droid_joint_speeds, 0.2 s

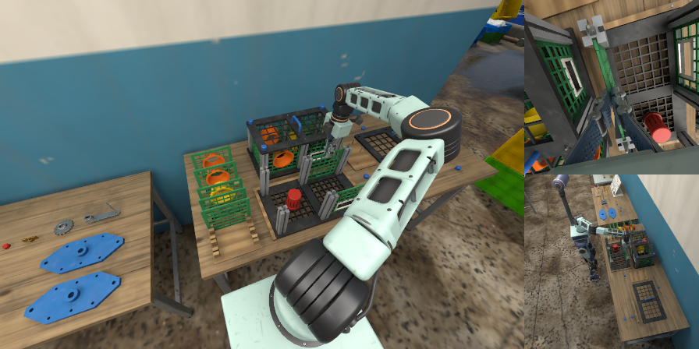R joints 70 73 64 70 -64 73 -97, 511 -390 183, 0 0 -100, -100 1 0, 4. Torso joints 448. Base. Head -20 50. Camera -8 109 820, 60 -22 -77, -34 -94 0

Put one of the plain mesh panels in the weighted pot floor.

[0.00, 0.00, 0.00, 0.01, 0.00, 0.00, 0.00, 0.80, 0.000, 0.000, 0.000, 0.00, 0.00, 0.00]
